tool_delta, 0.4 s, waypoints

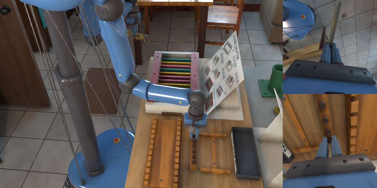R 182 1071 912, 0 100 0, -99 0 13, 14. L -93 973 1688, 4 100 4, 59 -6 81, 7. Base. Camera 1118, -4 66 75, 100 6 0

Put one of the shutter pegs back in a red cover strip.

R499500466500500500486 L500500500500500500493 B500500500
